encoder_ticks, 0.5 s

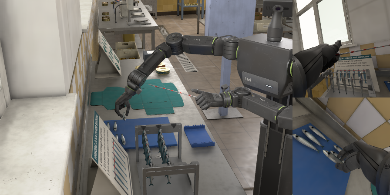R joints 92 70 -118 82 68 -40 59, 548 -484 87, -5 12 -99, 86 -49 -10, 13, tips 12 27 104, 20 53 105, 6 52 105, -9 34 48, -18 34 43. L joints 69 36 -88 129 -18 -69 118, 507 -28 286, 60 -60 -54, -73 -13 -67, 0, tips 45 -84 66, 19 -39 47, 4 -37 44, -11 -35 39, -24 -37 42. Torso joints 826. Base. Camera 1448 952 890, -54 -75 -39, -80 59 -2
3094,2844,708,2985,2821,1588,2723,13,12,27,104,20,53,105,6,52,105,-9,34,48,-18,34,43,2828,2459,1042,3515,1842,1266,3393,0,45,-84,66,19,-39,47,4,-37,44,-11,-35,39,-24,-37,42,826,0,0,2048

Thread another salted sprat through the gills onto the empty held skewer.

3075,2823,872,2839,3421,1399,2321,0,14,37,101,19,48,104,5,47,103,-9,35,47,-18,35,43,2828,2459,1042,3515,1842,1266,3393,0,45,-84,65,19,-41,47,4,-39,44,-11,-37,39,-25,-37,42,826,0,0,2048
